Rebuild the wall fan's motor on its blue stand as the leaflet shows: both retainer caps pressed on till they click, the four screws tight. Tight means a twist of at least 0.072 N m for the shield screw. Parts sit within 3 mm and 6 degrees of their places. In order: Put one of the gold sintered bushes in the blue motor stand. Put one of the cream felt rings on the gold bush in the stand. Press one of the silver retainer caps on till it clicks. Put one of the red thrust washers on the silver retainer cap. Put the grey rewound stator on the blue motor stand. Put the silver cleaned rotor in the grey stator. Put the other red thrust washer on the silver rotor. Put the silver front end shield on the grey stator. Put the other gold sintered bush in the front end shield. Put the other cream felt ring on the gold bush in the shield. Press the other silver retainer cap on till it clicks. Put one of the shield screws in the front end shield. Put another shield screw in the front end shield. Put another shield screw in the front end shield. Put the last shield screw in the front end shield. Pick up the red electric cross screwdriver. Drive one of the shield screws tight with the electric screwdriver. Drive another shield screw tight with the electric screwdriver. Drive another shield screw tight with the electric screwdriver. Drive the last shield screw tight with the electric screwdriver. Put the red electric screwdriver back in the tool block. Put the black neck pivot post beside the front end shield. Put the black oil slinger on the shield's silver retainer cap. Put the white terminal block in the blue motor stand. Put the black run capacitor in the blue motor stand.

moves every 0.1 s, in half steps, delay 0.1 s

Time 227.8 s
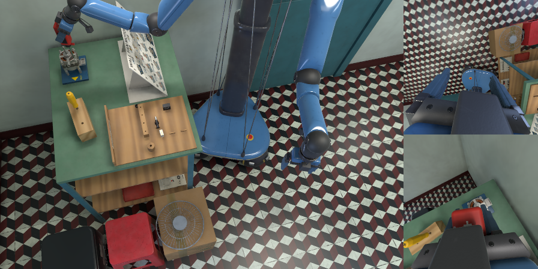C563 R360769510443582503505500600046e470746506 L608785361500600500401500516094e618744438

hold
hold
R500512498
hold
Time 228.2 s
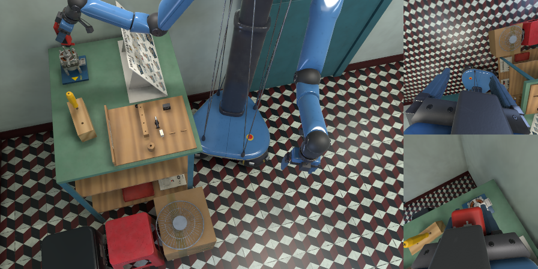C563 R360770510442582503505500600046e470746506 L608785361500600500401500516094e618744438

hold
hold
hold
hold
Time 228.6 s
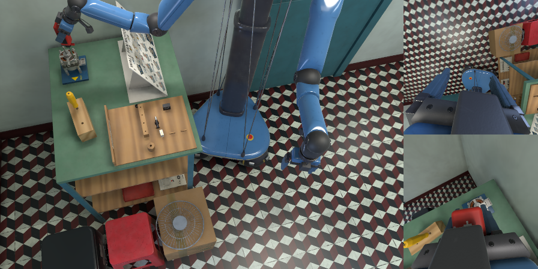C563 R360770510443582503505500600046e470746506 L608785361500600500401500516094e618744438

R502510500
hold
hold
hold
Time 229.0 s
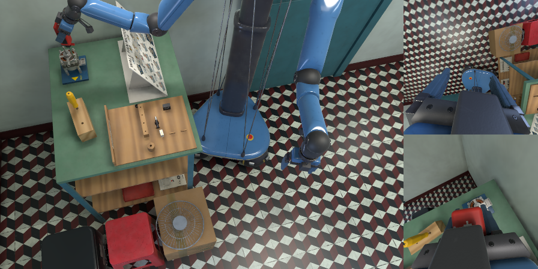C563 R360770510443582503504500600046e470746506 L608785361500600500401500516094e618744438

R502510500498504498500
hold
hold
hold
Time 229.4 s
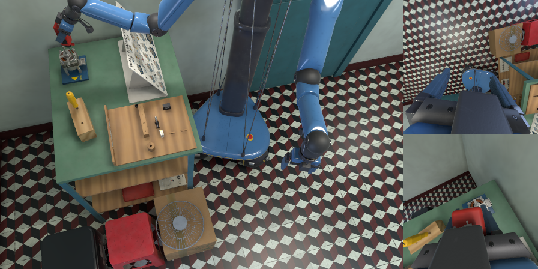C563 R360770509442582502503500600046e470746506 L608785361500600500401500516094e618744438

hold
R500504500498502498500
R502498500500498500500
R502496498500494500500
R500494498500492500500
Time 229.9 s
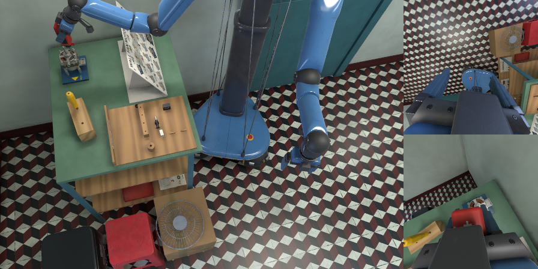C563 R360770509442582502502500600046e471746507 L608785361500600500401500516094e618744438

R502492500498492500500
R502488500498492500500
R502486500
R500486500
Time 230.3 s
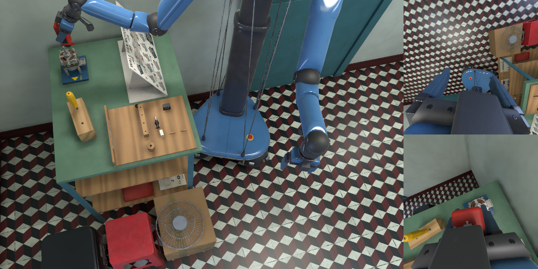C563 R360769509443582498497500600046e470746507 L608785361500600500401500516094e618744438

R500490500
hold
hold
hold
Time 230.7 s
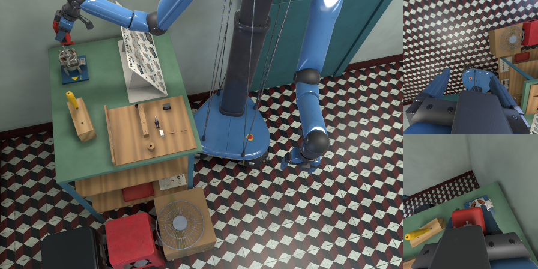C563 R360767509443582498496500600046e469746507 L608785361500600500401500516094e618744438

hold
hold
R504498499
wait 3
R493496532500506500500
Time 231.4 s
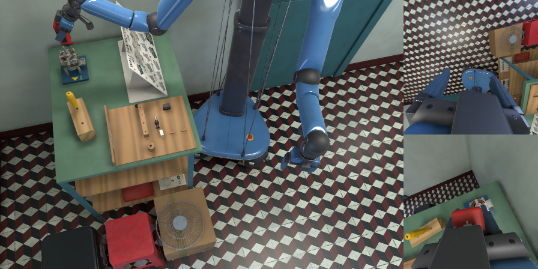C563 R360767509443582498496500600046e470746507 L608785361500600500401500516094e618744438

R486492561500510500500
R484490574500512498500
R485492569500512498500
R491494542
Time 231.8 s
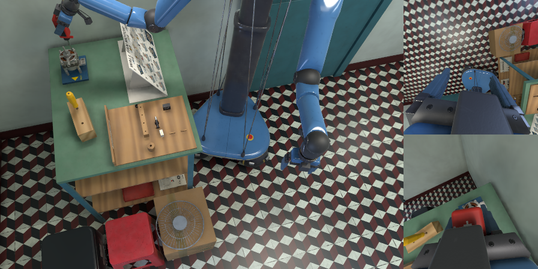C563 R358767519443582501503500600046e467744511 L608785361500600500401500516094e618744438

hold
hold
hold
hold
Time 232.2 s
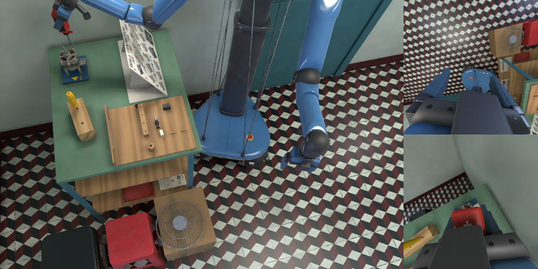C563 R356766525443582503506500600046e465742513 L608785361500600500401500516094e618744438

hold
R500504502
R500512502
R502516500
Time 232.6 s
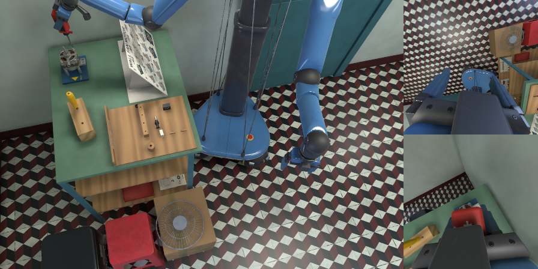C563 R356767525443582503506500600046e465743513 L608785361500600500401500516094e618744438

R502516500
R504512499
R504514499
hold
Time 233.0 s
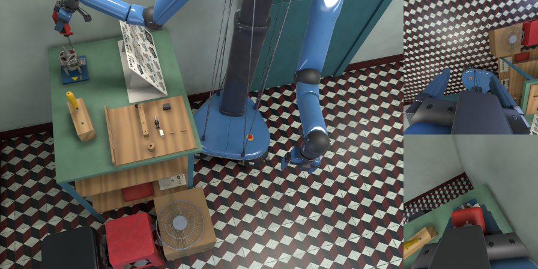C563 R356769525442582503506500600046e466743512 L608785361500600500401500516094e618744438

hold
hold
hold
hold
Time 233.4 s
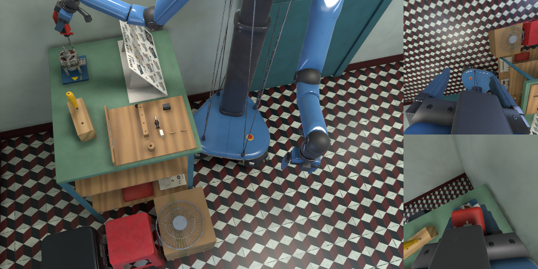C563 R356769525442582503506500600046e466743512 L608785361500600500401500516094e618744438

R502514498
hold
hold
R500514500
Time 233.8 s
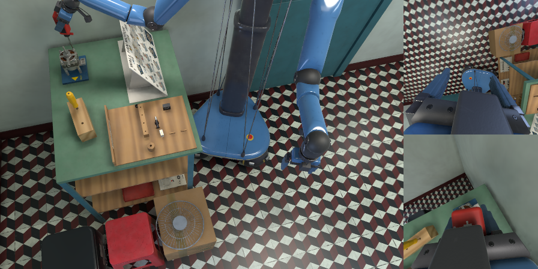C563 R356769525442582504506500600046e466743512 L608785361500600500401500516094e618744438

hold
hold
hold
R502514498
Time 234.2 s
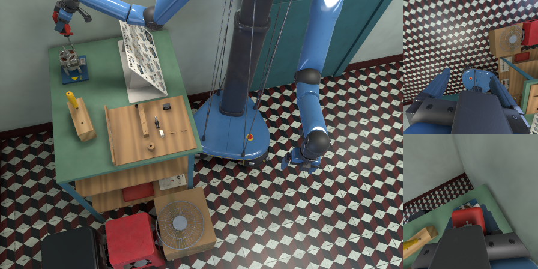C563 R356769525442582503506500600046e466743512 L608785361500600500401500516094e618744438

hold
hold
hold
hold
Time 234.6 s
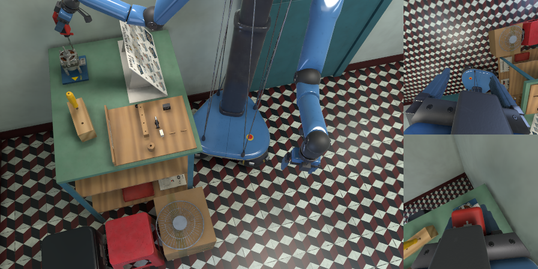C563 R356769525442582503506500600046e466743512 L608785361500600500401500516094e618744438

R502514500
hold
hold
hold
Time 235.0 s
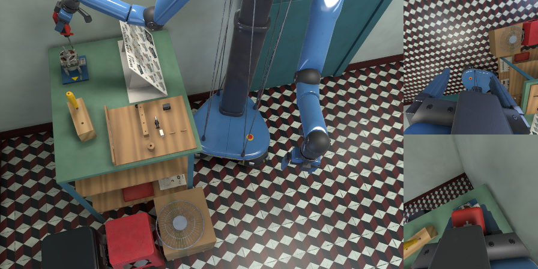C563 R356769525442582503506500600046e466743512 L608785361500600500401500516094e618744438

hold
hold
hold
R502514500
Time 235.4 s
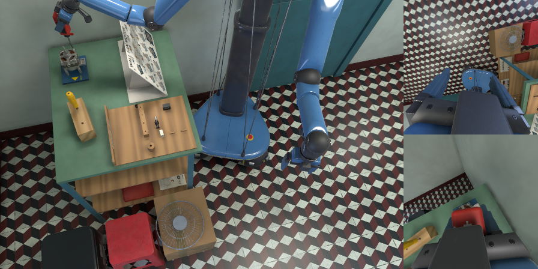C563 R356770525442582503506500600046e466743512 L608785361500600500401500516094e618744438

hold
hold
hold
hold
